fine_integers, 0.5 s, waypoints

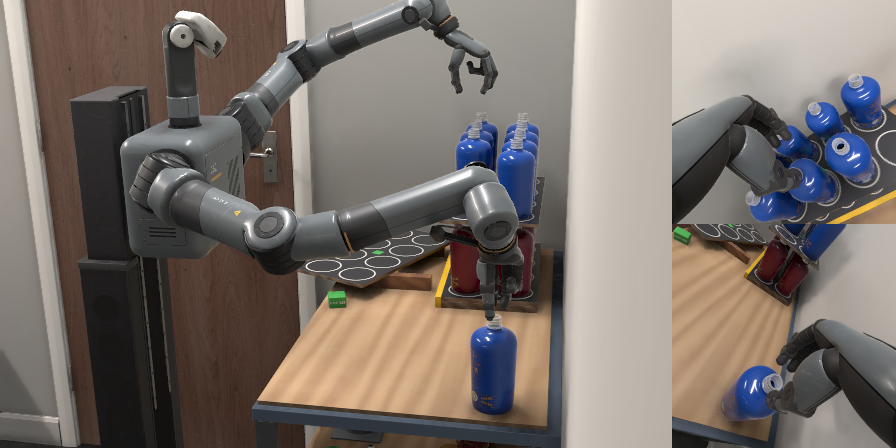R 692 -250 203, -1 0 -100, 19 98 0, 37, tips 17 20 124, 26 73 125, 6 74 124, -13 40 67. L 600 413 477, 0 0 -100, -100 -1 0, 40, tips 17 -19 123, 26 -75 125, 6 -75 125, -13 -40 67. Base. Camera 760 -1727 803, -22 93 -29, 98 22 -3
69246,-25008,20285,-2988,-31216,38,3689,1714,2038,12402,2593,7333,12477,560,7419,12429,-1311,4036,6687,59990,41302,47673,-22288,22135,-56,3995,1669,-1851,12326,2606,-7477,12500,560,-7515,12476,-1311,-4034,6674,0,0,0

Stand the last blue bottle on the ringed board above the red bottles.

69181,-24876,17583,-2991,-31215,32,2715,1717,2472,12341,2575,6791,12476,560,6920,12431,-1311,3937,6677,60015,41282,47666,-22288,22135,-53,3980,1682,-1921,12326,2629,-7519,12474,560,-7476,12429,-1313,-4034,6685,-2,0,1
